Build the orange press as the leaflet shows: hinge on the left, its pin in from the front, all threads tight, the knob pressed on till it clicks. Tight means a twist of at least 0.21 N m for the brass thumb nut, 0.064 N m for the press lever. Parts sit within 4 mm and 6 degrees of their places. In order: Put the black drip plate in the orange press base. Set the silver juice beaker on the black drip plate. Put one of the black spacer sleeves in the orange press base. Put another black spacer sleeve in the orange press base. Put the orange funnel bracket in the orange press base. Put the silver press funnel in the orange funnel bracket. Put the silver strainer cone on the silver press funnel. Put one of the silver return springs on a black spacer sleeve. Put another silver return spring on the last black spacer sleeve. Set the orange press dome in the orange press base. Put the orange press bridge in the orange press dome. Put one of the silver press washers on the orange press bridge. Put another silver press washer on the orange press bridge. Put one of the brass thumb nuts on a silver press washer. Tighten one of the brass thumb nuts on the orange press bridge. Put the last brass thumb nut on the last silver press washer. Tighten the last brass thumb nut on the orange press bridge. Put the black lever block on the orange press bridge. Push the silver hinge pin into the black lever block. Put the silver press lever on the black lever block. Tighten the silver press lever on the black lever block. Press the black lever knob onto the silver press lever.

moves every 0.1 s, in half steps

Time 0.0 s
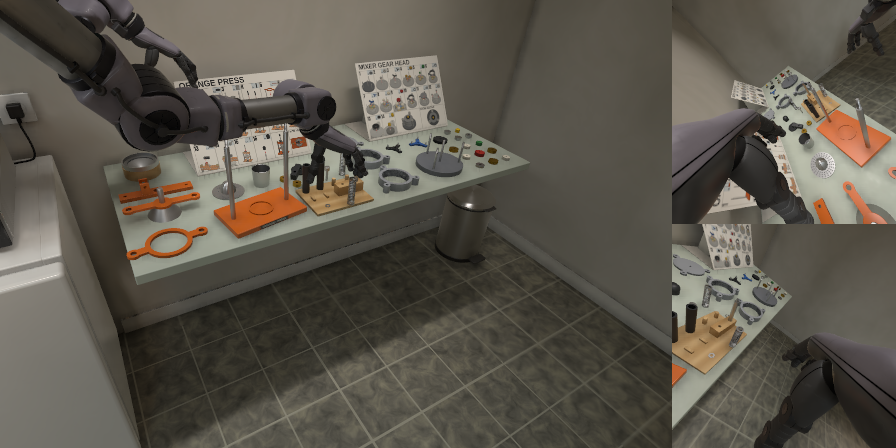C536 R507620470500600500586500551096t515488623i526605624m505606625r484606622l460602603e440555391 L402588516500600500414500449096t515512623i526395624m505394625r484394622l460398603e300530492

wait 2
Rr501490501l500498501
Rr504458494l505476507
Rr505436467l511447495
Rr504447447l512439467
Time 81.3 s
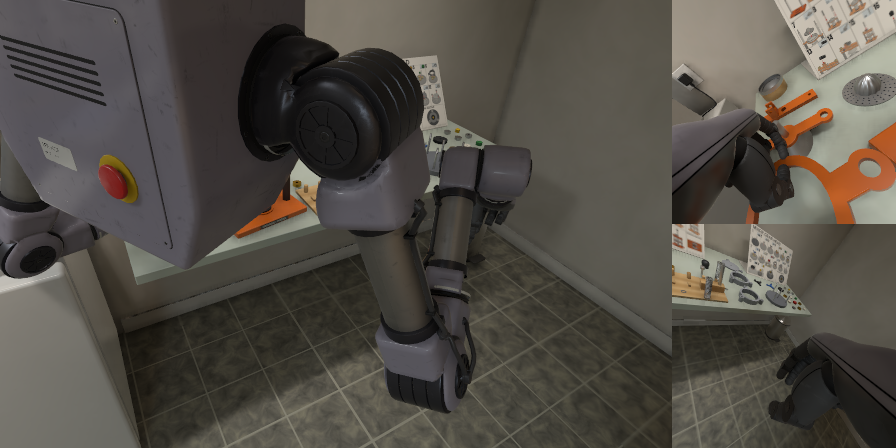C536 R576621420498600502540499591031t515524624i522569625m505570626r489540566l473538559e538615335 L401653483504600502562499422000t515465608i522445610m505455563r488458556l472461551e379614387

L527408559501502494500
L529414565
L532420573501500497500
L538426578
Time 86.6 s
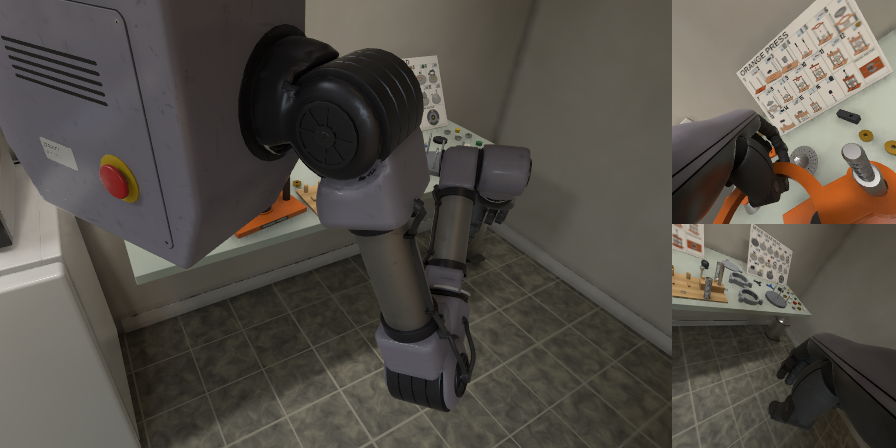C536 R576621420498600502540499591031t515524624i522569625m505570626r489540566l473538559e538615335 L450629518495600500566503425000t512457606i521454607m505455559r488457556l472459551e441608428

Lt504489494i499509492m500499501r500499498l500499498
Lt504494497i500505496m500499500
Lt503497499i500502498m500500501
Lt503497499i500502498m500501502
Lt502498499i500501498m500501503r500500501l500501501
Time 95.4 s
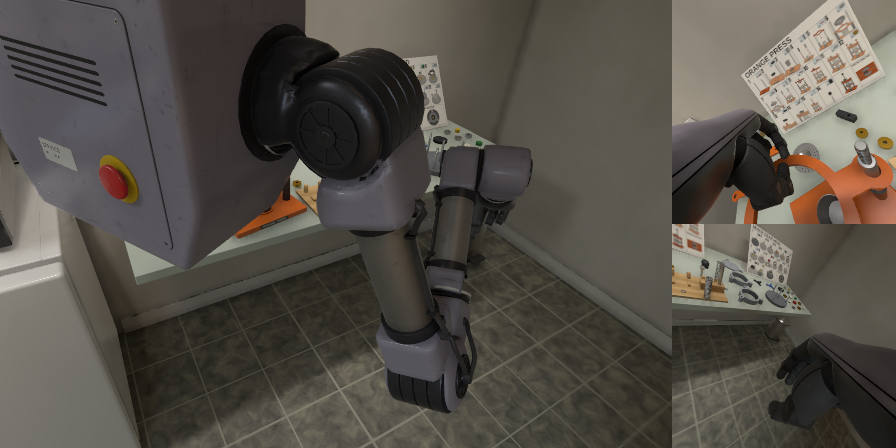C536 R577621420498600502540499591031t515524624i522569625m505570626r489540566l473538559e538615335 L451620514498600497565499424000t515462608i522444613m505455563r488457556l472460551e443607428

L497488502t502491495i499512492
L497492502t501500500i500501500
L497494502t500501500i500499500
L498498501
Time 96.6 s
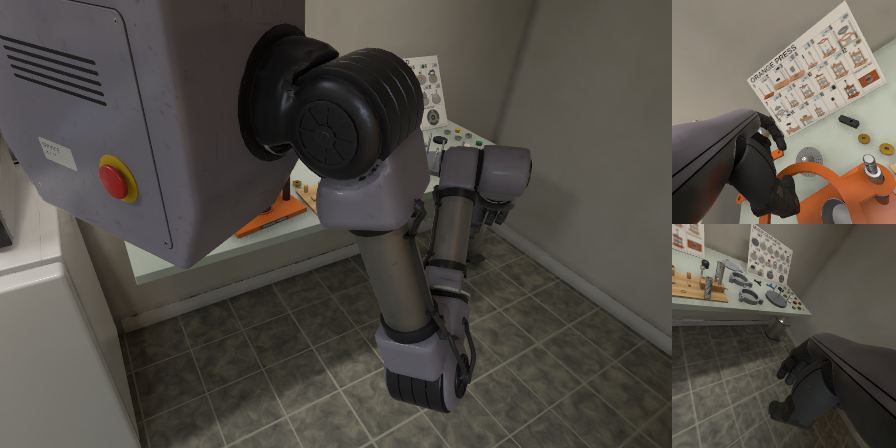C536 R576621420498600502540499591031t515524624i522569625m505570626r489540566l473538559e538615335 L450613514498600498565500424022t515479609i523428610m505457572r489459563l473462558e444606429

L500480500t500503500r500501504
Li500499500m500500502r500501502
Lt500499499m500500501
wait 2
Lt500502504i500497506
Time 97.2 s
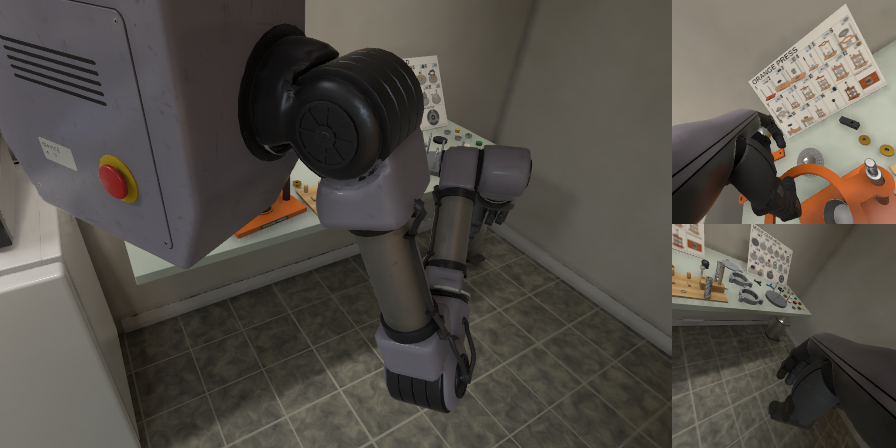C536 R576621420498600502540499591031t515524624i522569625m505570626r489540566l473538559e538615335 L450612514498600498565500424025t516481608i523426610m505456574r489460566l473462559e445605430

Lt500510512i501487514
Lt500522515i502476515
Lt500526511i502477509
Lt500522503i502483501
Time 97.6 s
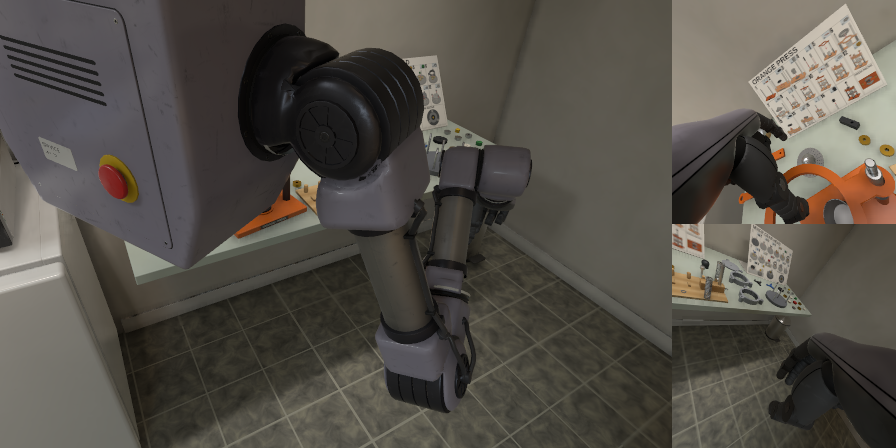C536 R576621420498600502540499591031t515524624i522569625m505570626r489540566l473538559e538615335 L450612514498600498565500424062t515505624i525400626m505456574r489460566l473462559e445605430

hold
hold
hold
hold
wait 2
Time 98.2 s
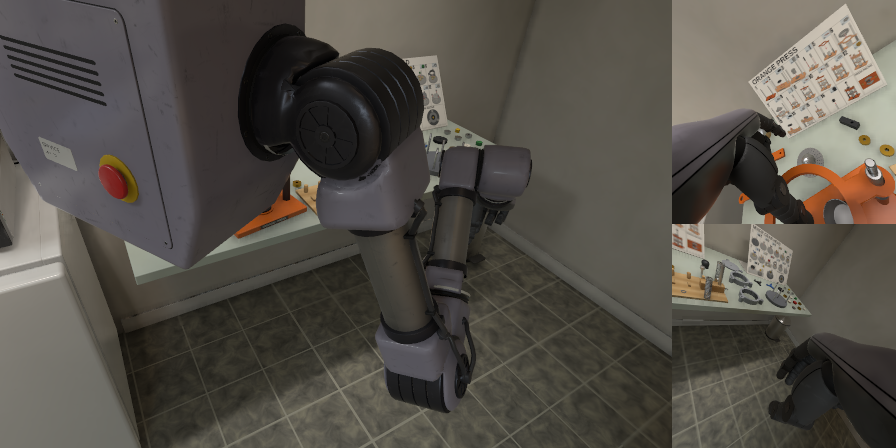C536 R576621420498600502540499591031t515524624i522569625m505570626r489540566l473538559e538615335 L450612514498600498565500424071t515512623i526395624m505456574r489460566l473462559e445605430

L519502504498506494500t500493501i500506501
L538506506497512485500t500489501i499509501
L549506508496514483500t500487501i499512501
L552508509495516482500t500488500i499511500
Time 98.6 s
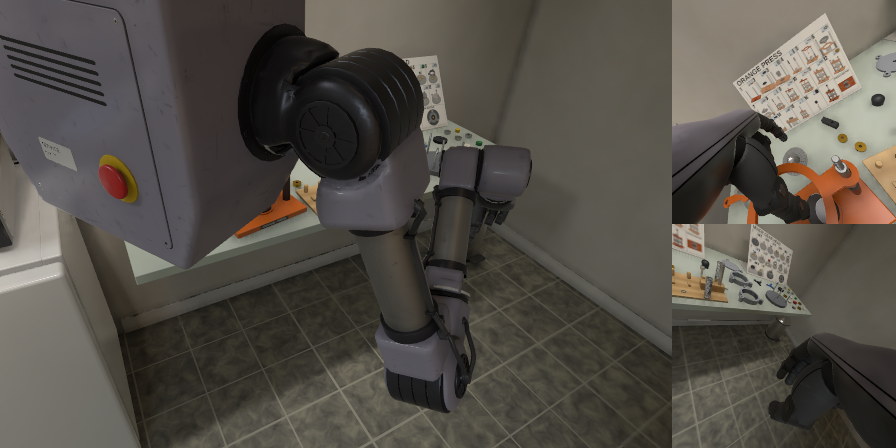C536 R576621420498600502540499591031t515524624i522569625m505570626r489540566l473538559e538615335 L459613515508600496558492419054t515500624i525406626m505456574r489460566l473462559e447604431

L552508509497516481500t500489500i499511500
L550508510497516481500t500488500i499511500
L544510509495516482500t500493500i499511500
L534512508496514483500t500494500i500505500
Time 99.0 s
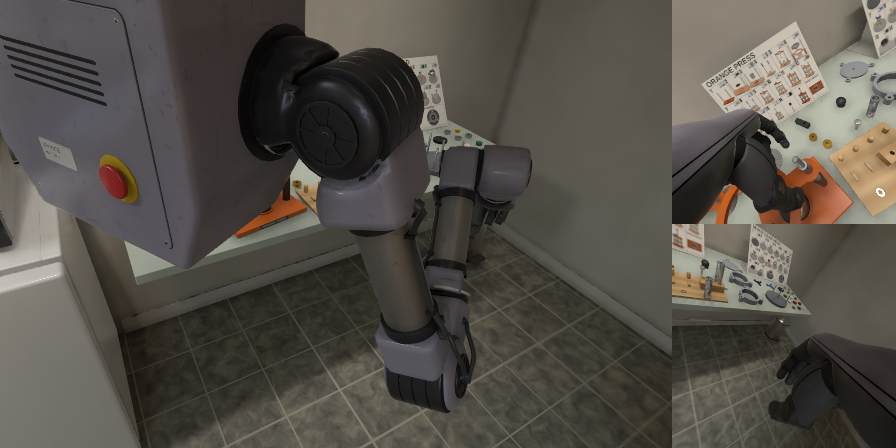C536 R576621420498600502540499591031t515524624i522569625m505570626r489540566l473538559e538615335 L469615517520597490546482413036t515489624i523420626m505456574r489460566l473462559e448602432

L522514504497508488500i500505500
L510516501
L506518498t500498500
L503518498i500502500
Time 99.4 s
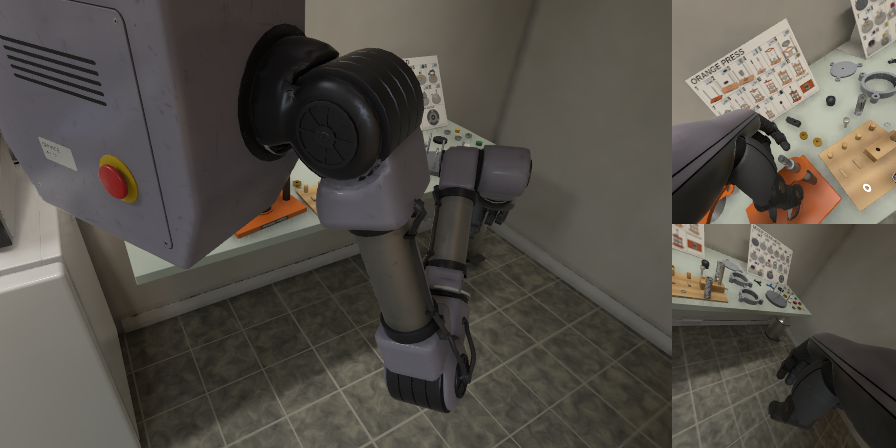C536 R576621420498600502540499591031t515524624i522569625m505570626r489540566l473538559e538615335 L472618517524596489543479412031t515486624i523423626m505456574r489460566l473462559e448603432

L503518498t500491500i499510499m500500498r500500498l500500499
L503516498t500499500i500501500m500500501r500500501l500500501
L503510498t499500500i500498500m500500501r500500501
Lm500500501r500500501l500500501
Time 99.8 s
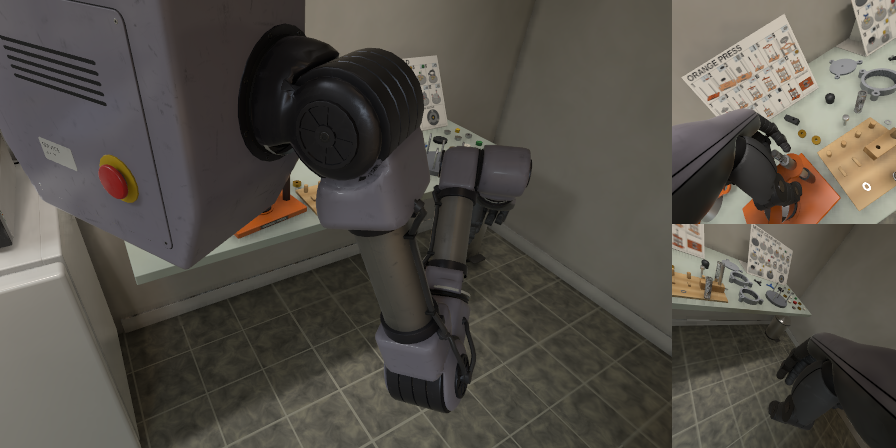C536 R576621420498600502540499591031t515524624i522569625m505570626r489540566l473538559e538615335 L472621517524596489544479412028t515483624i523425625m505456575r489460566l473462560e448604431

hold
hold
L500502500507508500500t500498500i500501500
L500506500514514500500t500495500i499505500
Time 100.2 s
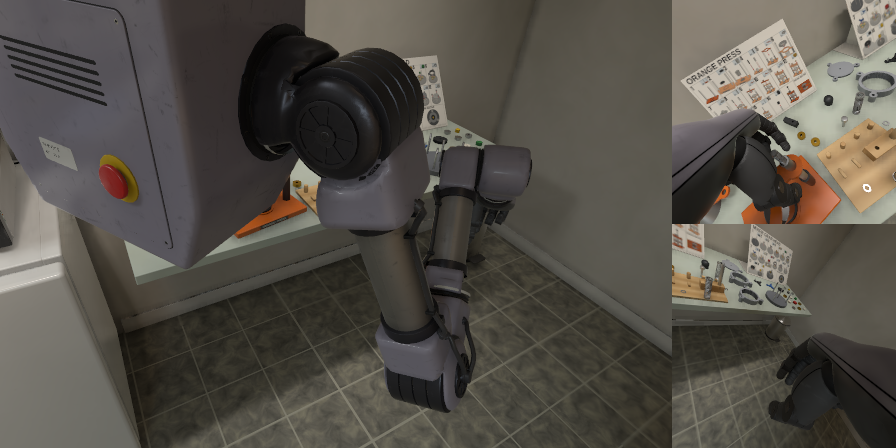C536 R576621420498600502540499591031t515524624i522569625m505570626r489540566l473538559e538615335 L472621517523597491540482410028t515483624i523424625m505456574r489460566l473462560e447604430

L502508499512512499500
L502504499509508499500t500496500i499505500
Lt500497500i499505500
Lt500497500
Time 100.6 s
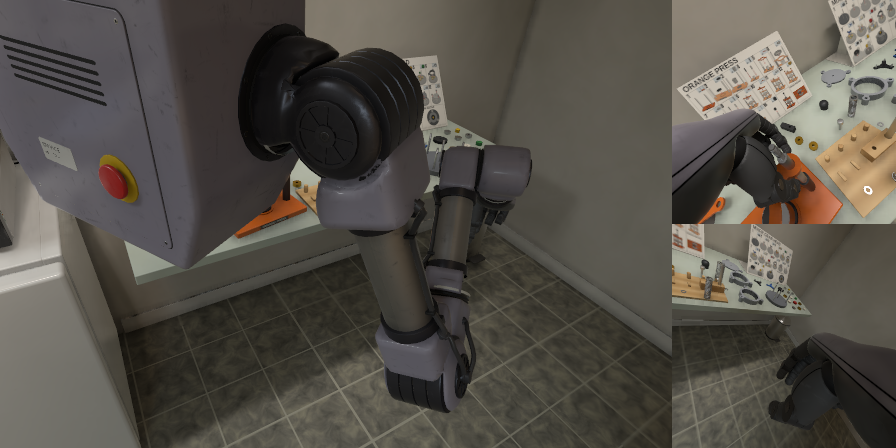C536 R576621420498600502540499591031t515524624i522569625m505570626r489540566l473538559e538615335 L473622517523597495535487407020t515478624i522431626m505456574r489460566l473462560e447606426

Lt500497500i499505500
Lt500497500i499505500
Lt500497500i499505500
Lt500496500i500500499
Lt501494499i500508498l500500499
Lt502481495i498521493m500500497r500500497l500500497
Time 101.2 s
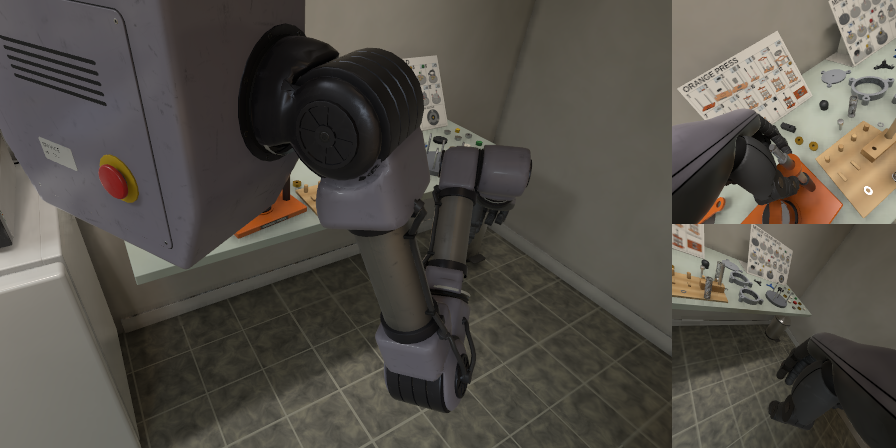C536 R576621420498600502540499591031t515524624i522569625m505570626r489540566l473538559e538615335 L473622517524597495536487407015t515475624i522434625m505456574r489460566l473462560e446606426

Lt503470489i497532486
Lt503467487i497534483m500500497r500500497
L500498500t504466487i497534483m500500497r500500497l500500498
L500496500501502497500t504467487m500500497r500500497l500500498
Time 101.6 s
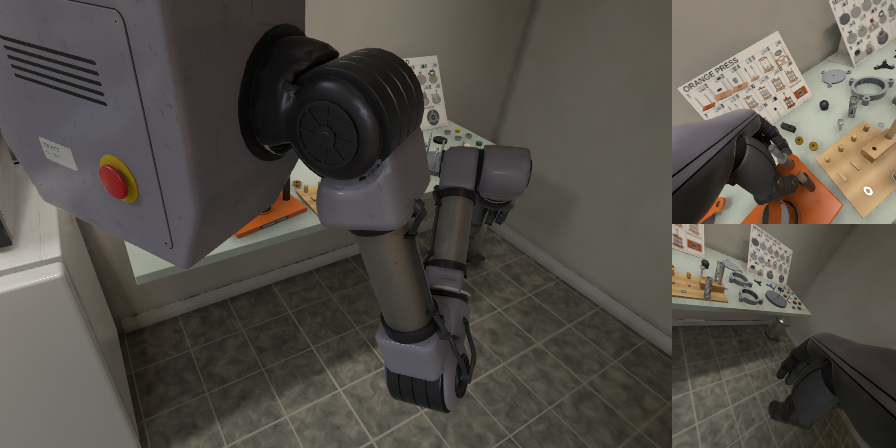C536 R576621420498600502540499591031t515524624i522569625m505570626r489540566l473538559e538615335 L473622517524597496536487408013t514473624i522436625m505456571r489460562l473462557e447606426

L497494499502502496500m500500497l500500498
L497494499504500495500m500500497r500500497l500500498
L499494498
L499492498503502498500m500500497r500499497l500499498
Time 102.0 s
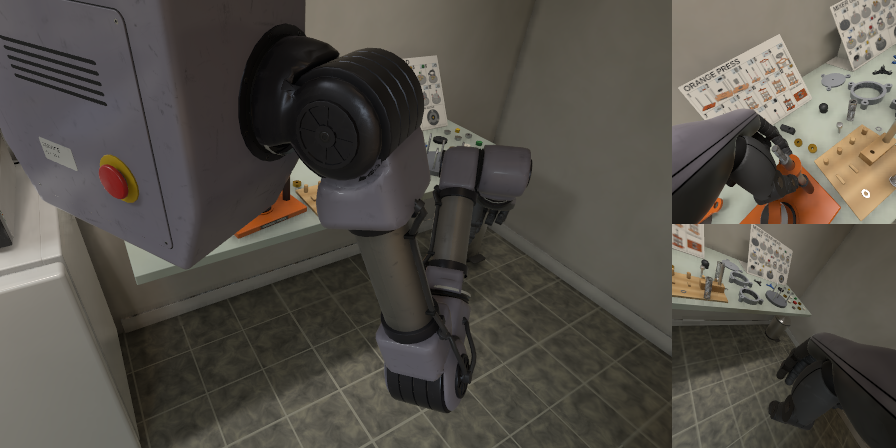C536 R576621420498600502540499591031t515524624i522569625m505570626r489540566l473538559e538615335 L473621517526596497536488407013t514473624i522436625m505456567r489460559l473462554e446607426

L499492498503502498500
Lm500500497l500499498
Lm500499498r500499499l500499498
hold
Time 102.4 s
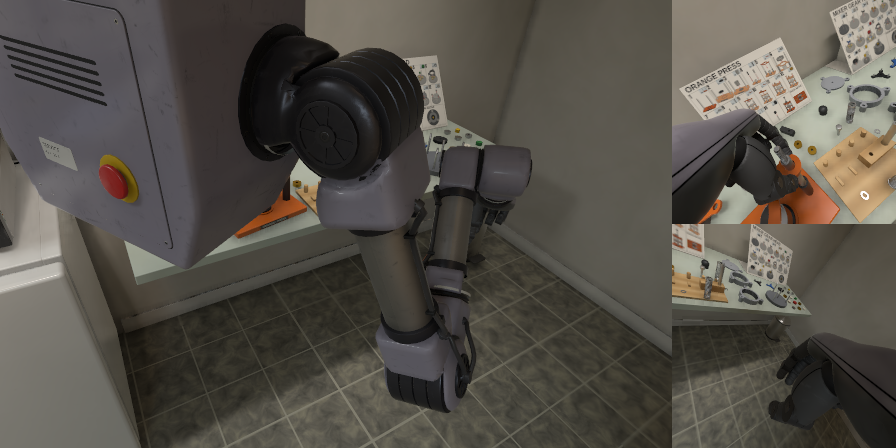C536 R577621420498600502540499591031t515524624i522569625m505570626r489540566l473538559e538615335 L473620517527596499535489407013t514473624i522436625m505456564r488459557l472461552e446607425

hold
L497494499502502496500m500499499r500499499l500499499
L497486499504502492500
L497482499506500491500
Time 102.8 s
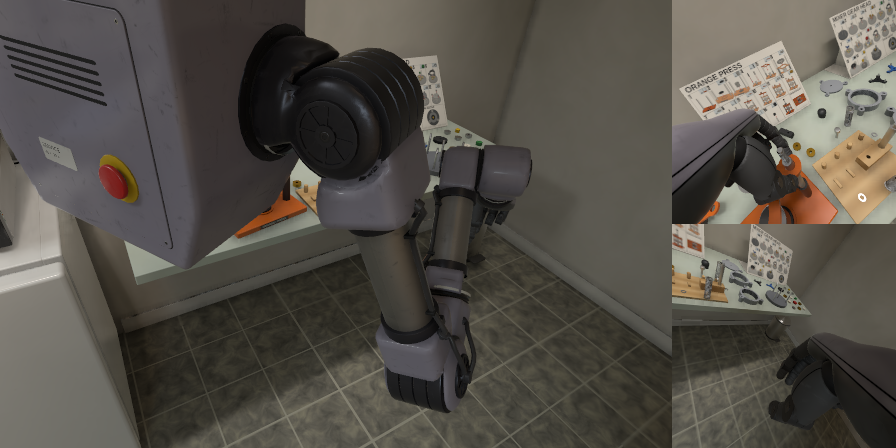C536 R576621420497600502540499591031t515524624i522569625m505570626r489540566l473538559e538615335 L473618517531595501535490407014t514474624i522436625m505455563r488457556l472460551e445607425

L497482499509500492500
L499484498507502493500
L499488498506502494500
L497490499504502495500
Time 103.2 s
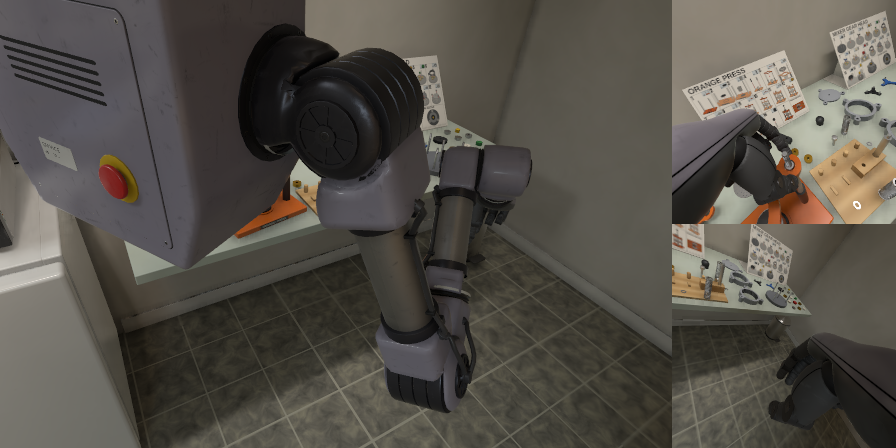C536 R576621420498600502540499591031t515524624i522569625m505570626r489540566l473538559e538615335 L473615517535593506535493406014t514474624i522436625m505454563r488457556l472460550e444608423

L497494499502502496500
hold
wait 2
L500500500500500500500
L501500502
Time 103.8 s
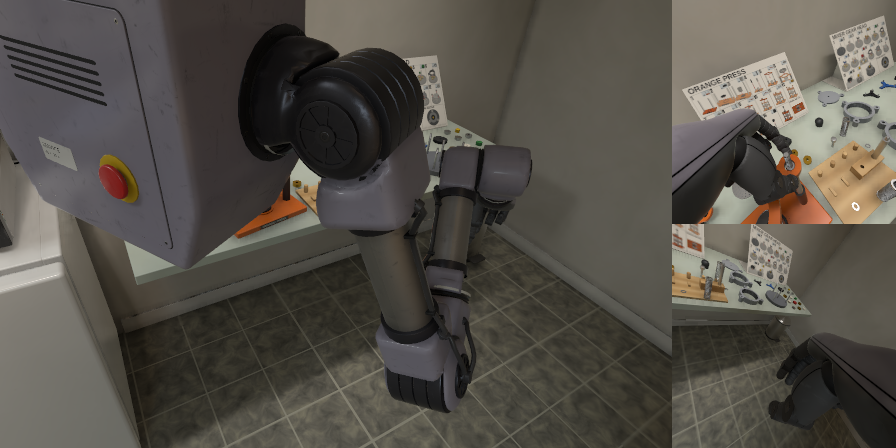C536 R577621420498600502540499591031t515524624i522569625m505570626r489540566l473538559e538615335 L472615517537593506534493406014t514474624i522436625m505454563r488457556l472460550e444609423

L501500502501500497500
hold
L499502498503500498500
L499504498
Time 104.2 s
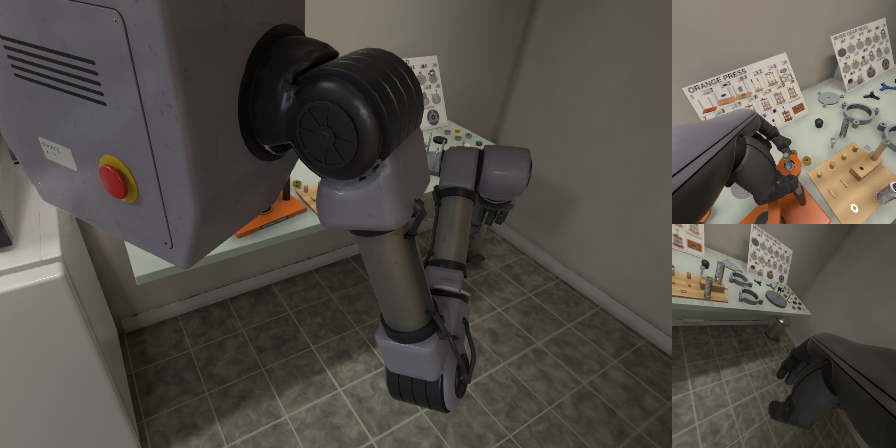C536 R576621420498600502540499591031t515524624i522569625m505570626r489540566l473538559e538615335 L473615517538592508535493407014t514474624i522436625m505454563r488457556l472460550e444609422

L500506500502502499500
L498506501
Lt505466486
hold
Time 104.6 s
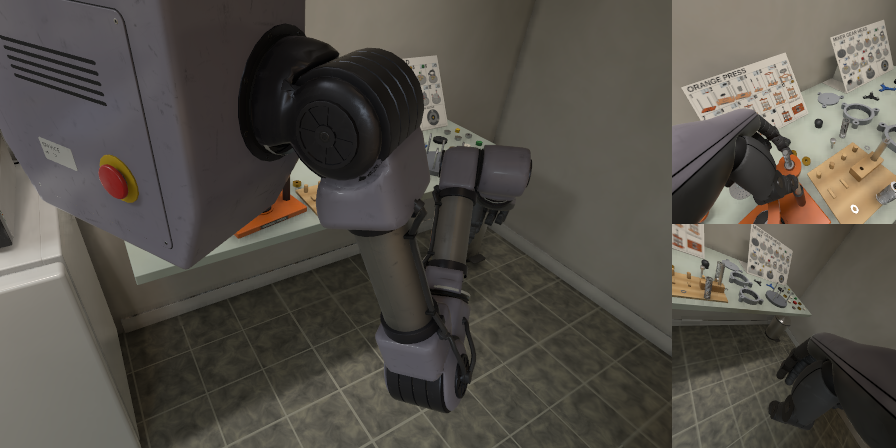C536 R576621420498600502540499591031t515524624i522569625m505570626r489540566l473538559e538615335 L473616517538592508535494406014t514474624i522436625m505454563r488457556l472460550e443610421

hold
L500500500501500497500
hold
L498500501501500497500
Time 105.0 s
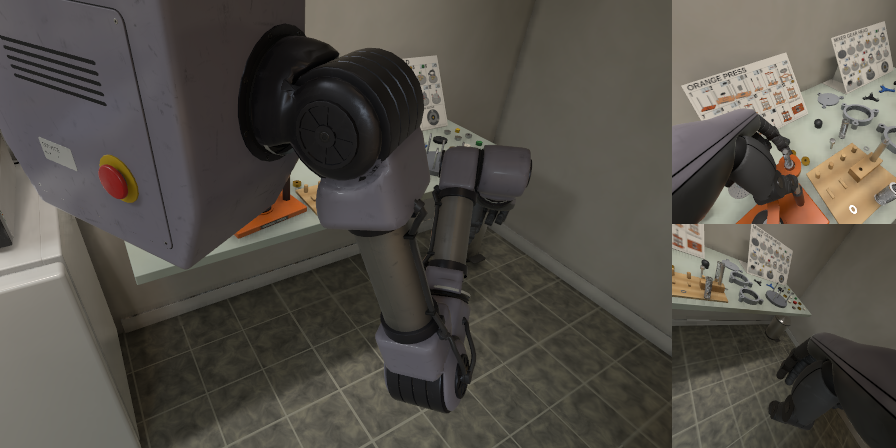C536 R576621420498600502540499591031t515524624i522569625m505570626r489540566l473538559e538615335 L473616517539592508535493407013t514473624i522436625m505454563r488457556l472460550e443610421

L498500501501500497500
L498500501501500497500
L500500500499500496500
L498500501501500494500
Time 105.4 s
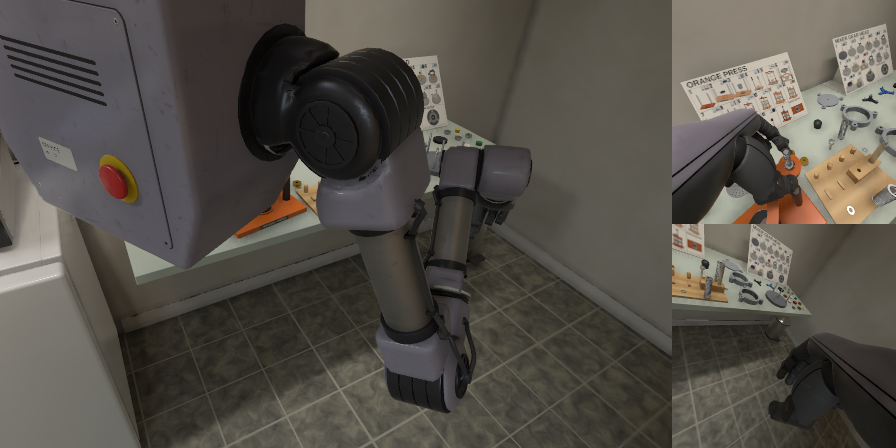C536 R576621420498600502540499591031t515524624i522569625m505570626r489540566l473538559e538615335 L473616517542590509536492407013t514473624i522436625m505454563r488457556l472460550e442610421

L498500501501500494500
L498498501501500494500
L498498501501500494500
hold
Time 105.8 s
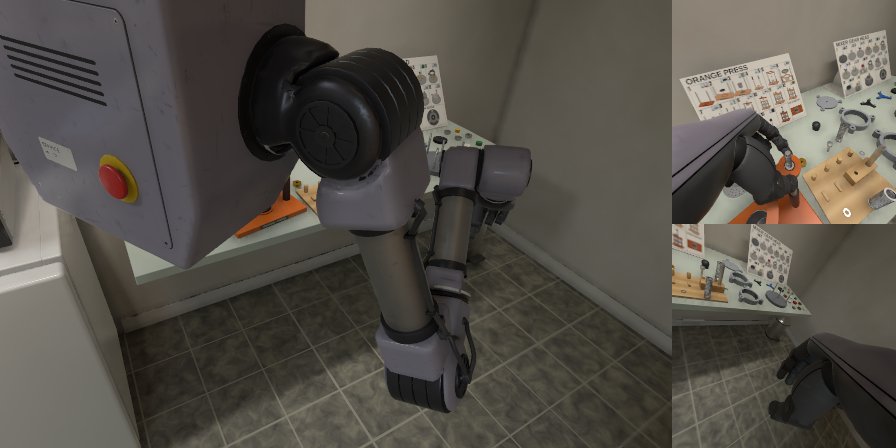C536 R576621420498600502540499591031t515524624i522569625m505570626r489540566l473538559e538615335 L473616517545589510536492407013t514473624i522436625m505454563r488457556l472460550e441611421

hold
L500500500500500500500
L499500498500498500500
L501500497500498500500t507466486
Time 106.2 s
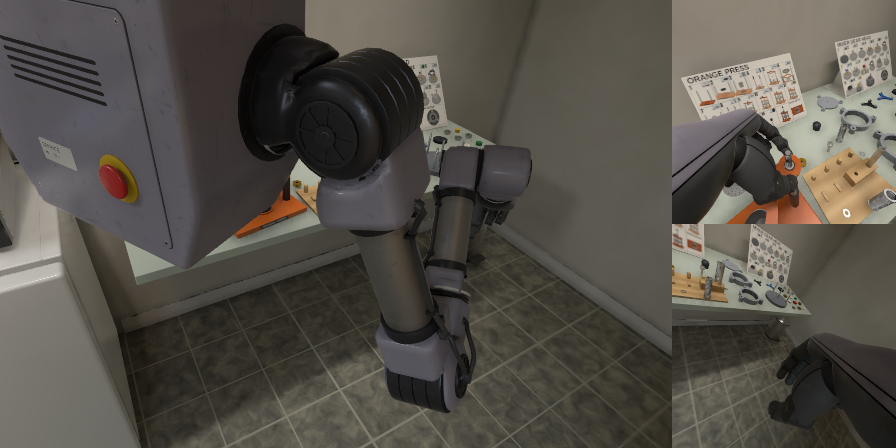C536 R576621420498600502540499591031t515524624i522569625m505570626r489540566l473538559e538615335 L473616517545589511538492408013t513473624i522436625m505454563r488457556l472460550e441611420

L500500500500498500500
L500500500500496500500
L500500500500496500500
hold
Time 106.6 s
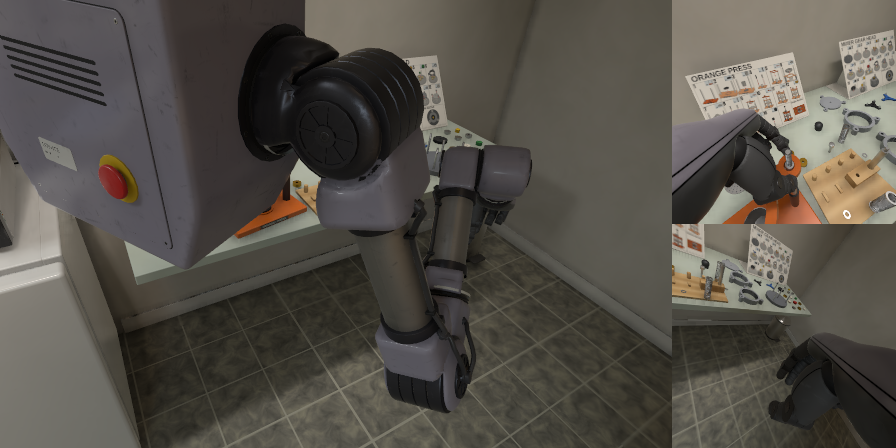C536 R576621420498600502540499591031t515524624i522569625m505570626r489540566l473538559e538615335 L473616517545589512540492409013t513473624i522436625m505454563r488457556l472460550e442611420

L500500500500498500500
L500500500500496500500
hold
hold
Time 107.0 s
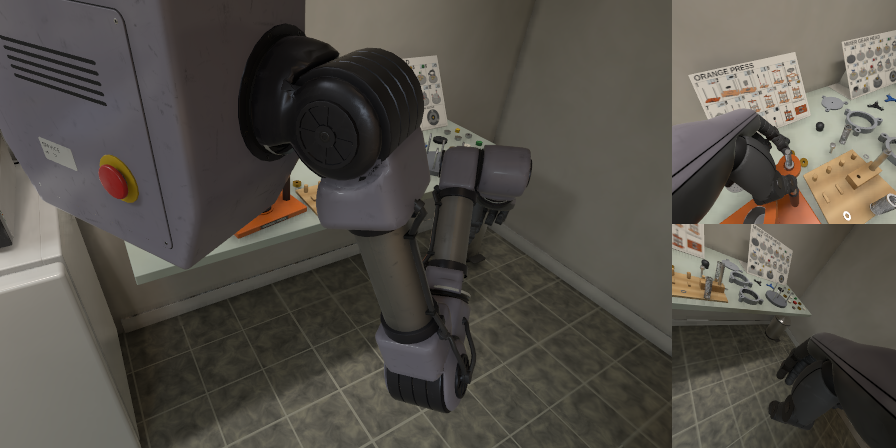C536 R576621420498600502540499591031t515524624i522569625m505570626r489540566l473538559e538615335 L473616517545589512542492410013t513473624i522436625m505454563r488457556l472460550e442611419

L500504500500502500500
L500510500500506500500
L500518500500506500500
L500526500500504500500
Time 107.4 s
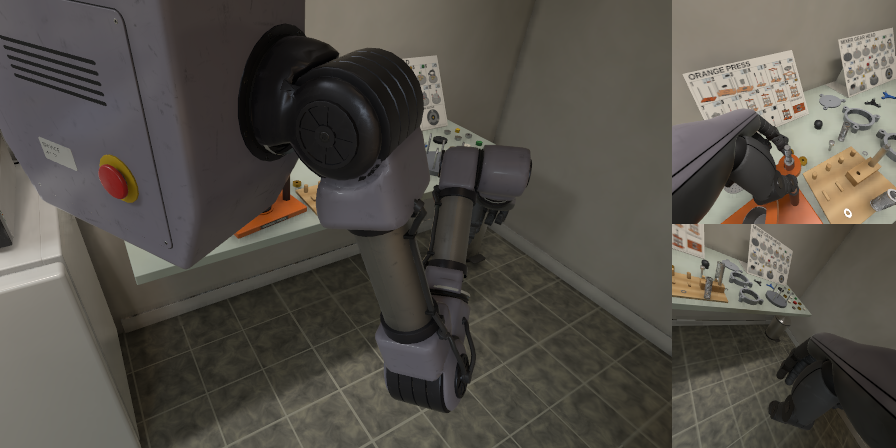C536 R576621420497600502540499591031t515524624i522569625m505570626r489540566l473538559e538615335 L473619517545589511539492408013t513473624i522436625m505454563r488457556l472460550e441611419

L501530502
L501530502501502502500
L500518500
hold
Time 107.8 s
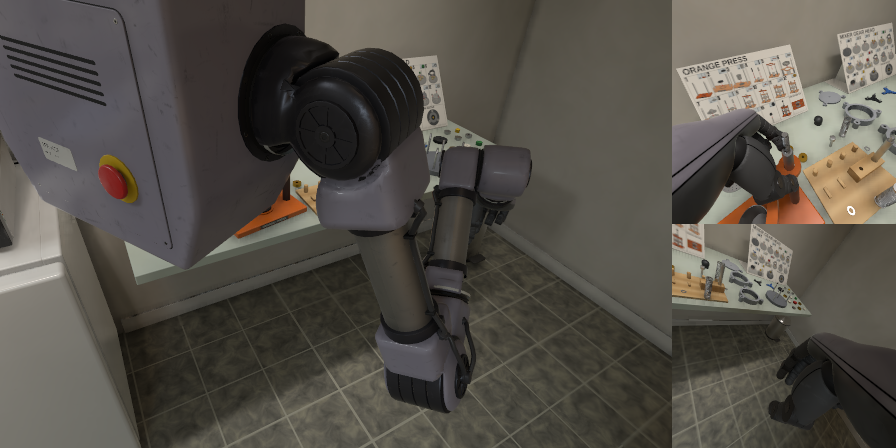C536 R576621420498600502540499591031t515524624i522569625m505570626r489540566l473538559e538615335 L473624517544589511538492408013t514473624i522436625m505454563r488457556l472460550e439613417

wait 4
Lt508466486
L501498502
hold
hold
L501516502
L501532502498500501500
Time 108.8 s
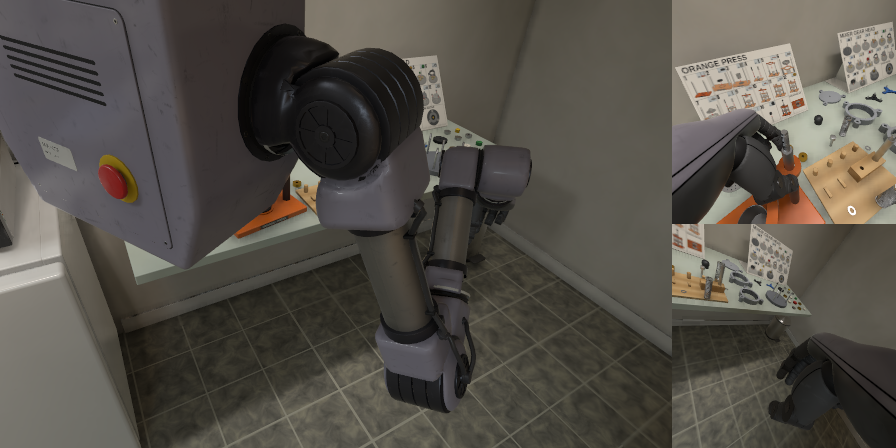C536 R576621420498600502540499591031t515524624i522569625m505570626r489540566l473538559e538615335 L473626517544589511538492408013t514473624i522436625m505454563r488457556l472460550e439613417

L501544502499500503500
L501548502
L502548499499500503500
L502542499499500503500
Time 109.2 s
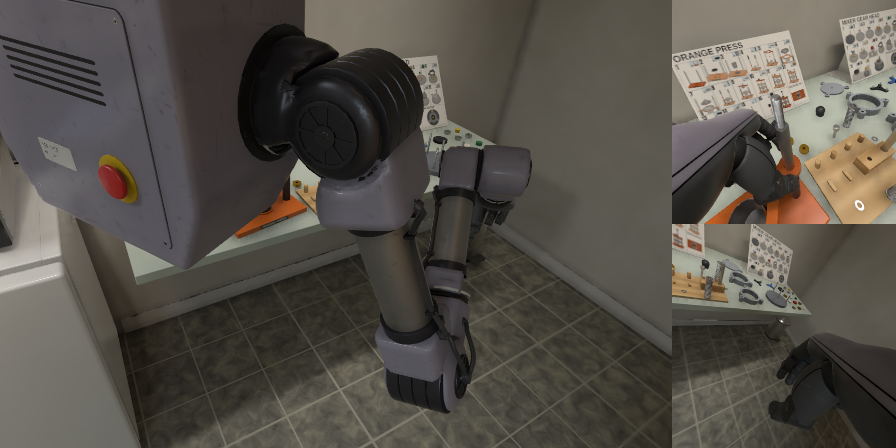C536 R576621420497600502540499591031t515524624i522569625m505570626r489540566l473538559e538615335 L473636517542590510538492408013t514473624i522436625m505454563r488457556l472460550e437614415

L501534502501500504500
L501530502499500506500
L503522501499500506500
L503516501
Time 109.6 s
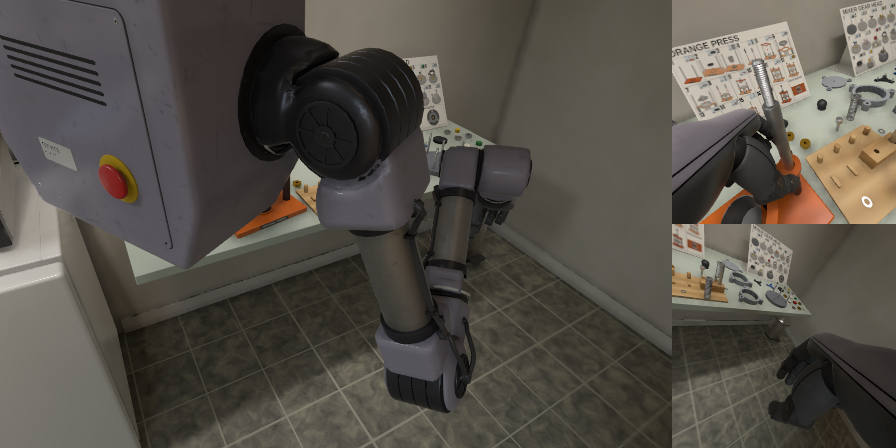C536 R576621420498600502540499591031t515524624i522569625m505570626r489540566l473538559e538615335 L473642517539592510539493408013t514473624i522436625m505454563r488457556l472460550e437614414

hold
hold
hold
L500502500t504482495i498518494
Lt500499500i500501500
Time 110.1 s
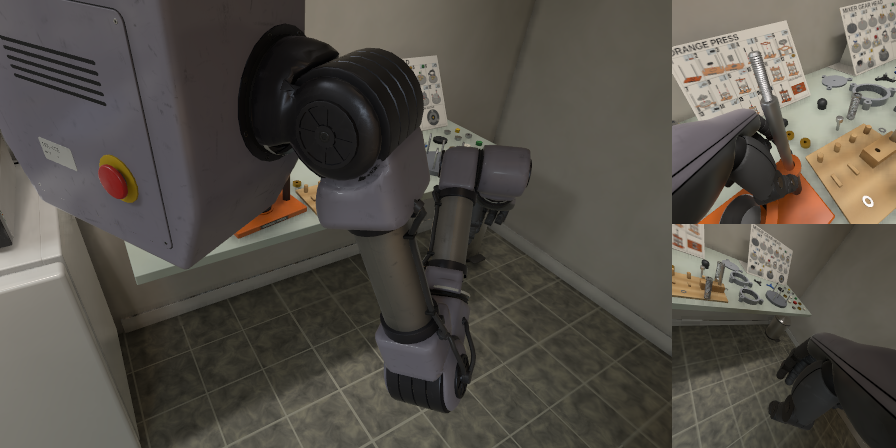C536 R576621420497600502540499591031t515524624i522569625m505570626r489540566l473538559e538615335 L473643517539592510539493408014t514474624i522436626m505454563r488457556l472460550e437614414

L501502502t500501500i500499500
hold
Lt501500500i500500499
L500500500t501500500i500499500
Lt501504500i501496500m500500501r500500501
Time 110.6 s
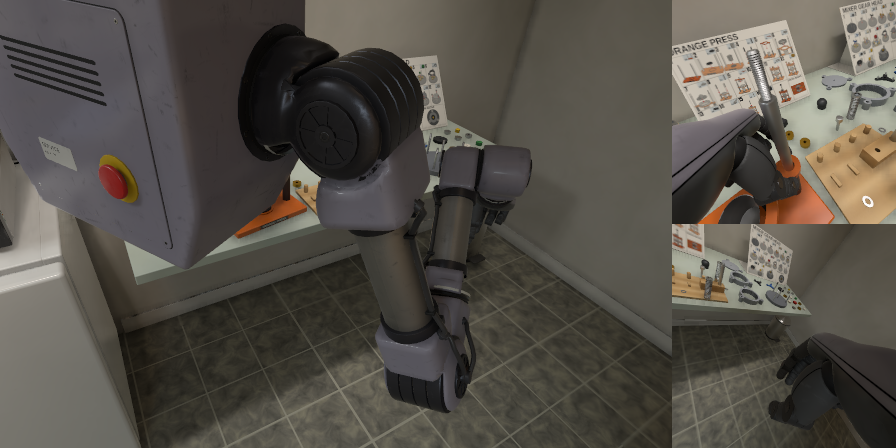C536 R576621420498600502540499591031t515524624i522569625m505570626r489540566l473538559e538615335 L473643517539592510539493408018t514476624i522434625m505454563r488457556l472460550e437614414

Lt501507500i501491500m500501505r500502505l500501504
Lt501507500m500502507r500501505
Lt500503500i500495500m500502507r500501505l500501504
Li500499500m500501506r500501506l500501504
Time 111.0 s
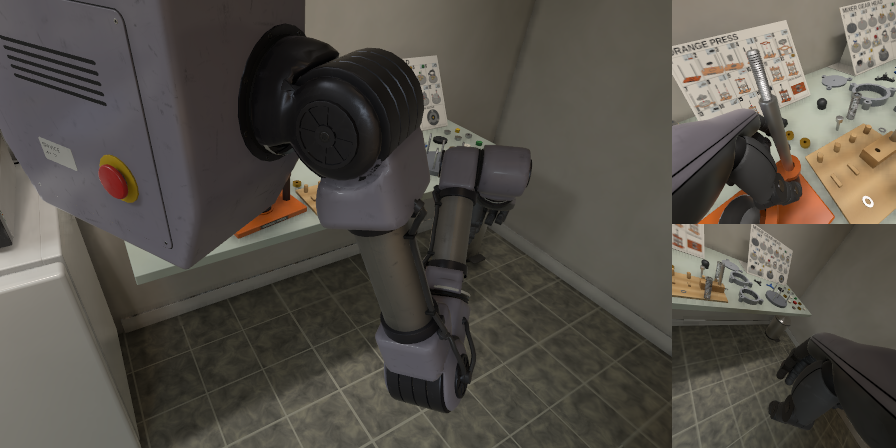C536 R576621420498600502540499591031t515524624i522569625m505570626r489540566l473538559e538615335 L473643517539592510539493408027t515483624i523425626m505456569r488459561l472461554e437614414

L494490499m500500505l500501504
L486470497499500503500l500501504
L468454500496500505500
L441448506490502509500r500500501
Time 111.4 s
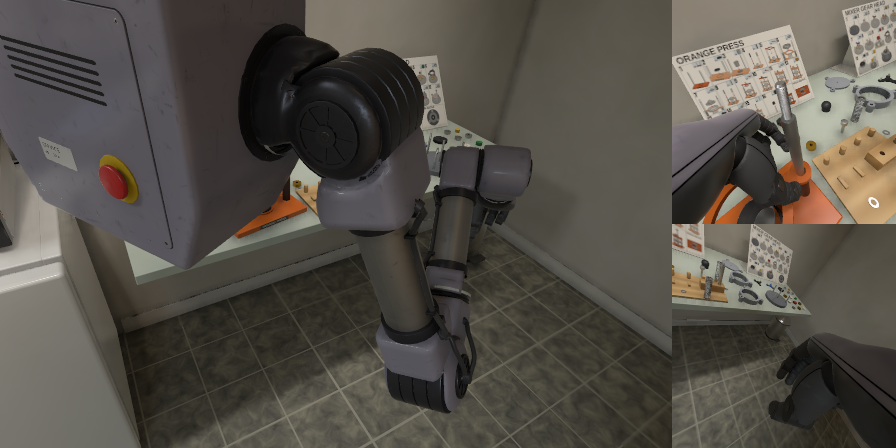C536 R577621420498600502540499591031t515524624i522569625m505570626r489540566l473538559e538615335 L468637517537593508539492408027t515482624i523425626m505456574r489460565l473462559e436614415

L436456509488502511500
L461474507493502507500
hold
hold
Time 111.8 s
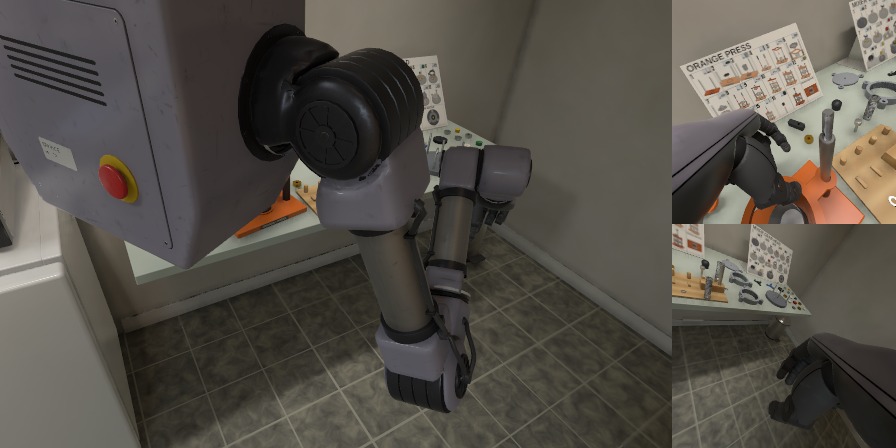C536 R577621420498600502540499591031t515524624i522569625m505570626r489540566l473538559e538615335 L461632518533594503538490408027t515482624i523425626m505456574r489460566l473462559e431614421

hold
hold
hold
Lt500502501i500496501
Lt500511502i501487502
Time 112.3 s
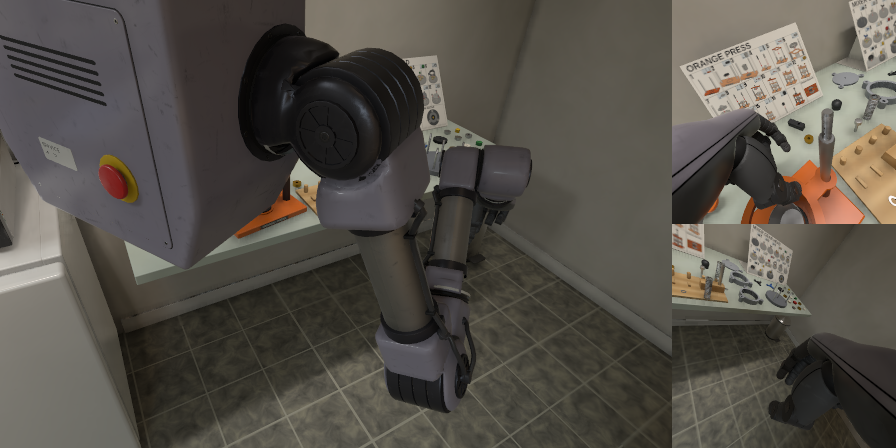C536 R576621420498600502540499591031t515524624i522569625m505570626r489540566l473538559e538615335 L461632518533594503538490408027t515483625i523425626m505456574r489460566l473462559e431614421

Lt500521500i502480501
Lt500526498i502475498
Lt501520497i502482497
hold
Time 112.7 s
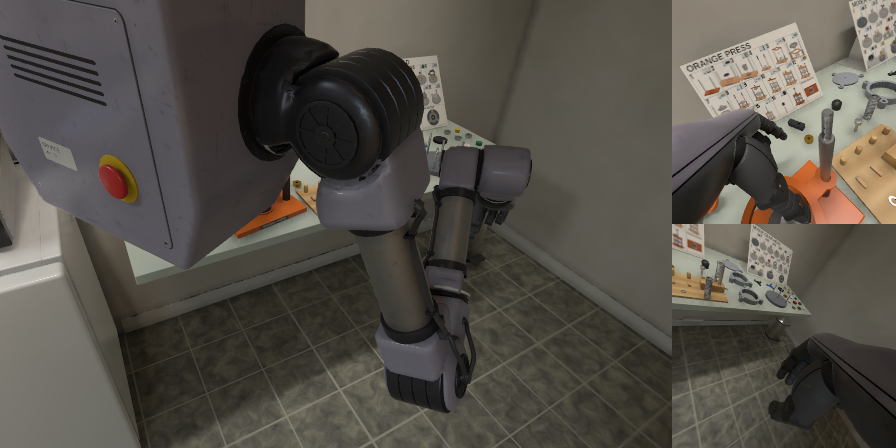C536 R576621420498600502540499591031t515524624i522569625m505570626r489540566l473538559e538615335 L461632518533594503538490408066t515508624i526398626m505456574r489460566l473462559e431614421

hold
hold
Lt500501500
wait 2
L477496508498500501500t500499500i500504501
